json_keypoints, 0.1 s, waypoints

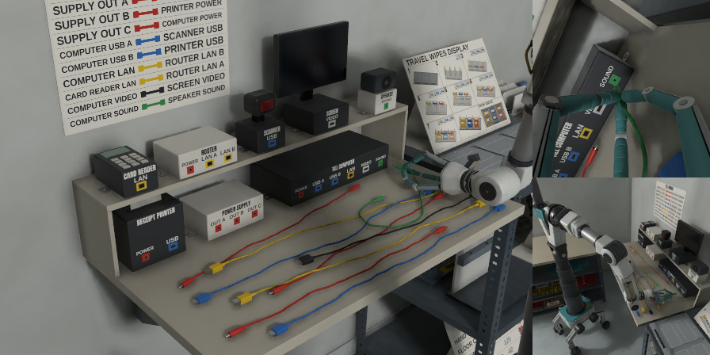R 362 -777 887, 82 -53 -21, -17 12 -98, 2, tips 0 -9 200, 6 3 200, -6 3 200. Base. Camera 107 860 1621, 35 -84 -42, -93 -38 -1
{"arm": {"points": [263.4, -713.0, 912.1, 363.9, -778.0, 897.8, 360.0, -775.3, 875.9], "thumb": [0.0, -8.8, 199.6], "index": [5.9, 3.3, 200.0], "middle": [-6.3, 3.3, 199.9]}, "base": [0.0, 0.0, 0.000]}

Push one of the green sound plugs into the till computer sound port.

{"arm": {"points": [270.6, -717.3, 904.8, 370.3, -782.8, 888.8, 366.8, -780.4, 869.2], "thumb": [0.0, -4.3, 198.4], "index": [-0.9, -0.2, 197.7], "middle": [1.5, -2.0, 196.3]}, "base": [0.0, 0.1, 0.000]}
